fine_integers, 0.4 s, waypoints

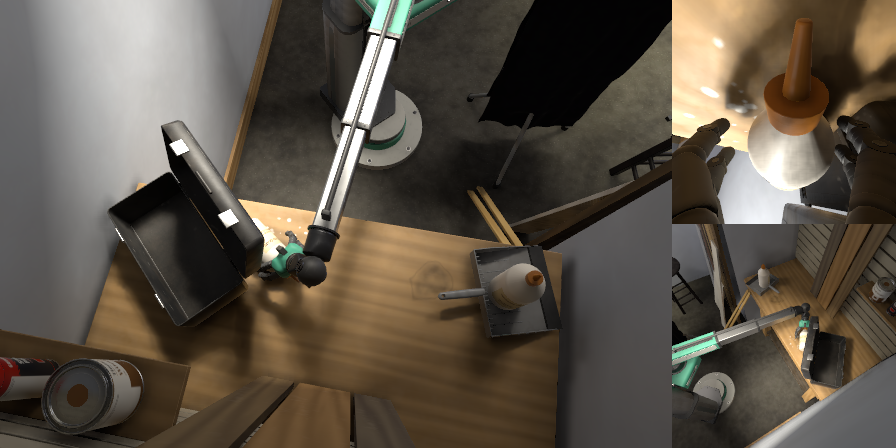R 541 -833 42, -57 -19 -80, 20 -98 9, 120, tips 19 -68 146, 18 68 147, -18 68 146, -18 -68 146. Camera 909 -852 1336, -25 16 -95, 57 82 -2
54069,-83322,4179,28366,2525,-9312,11977,1874,-6817,14634,1842,6760,14701,-1842,6842,14628,-1842,-6827,14646

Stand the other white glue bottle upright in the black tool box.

53562,-83380,4184,28357,2512,-9336,10948,1874,-5917,14634,1842,6060,14601,-1842,5942,14628,-1842,-5927,14646
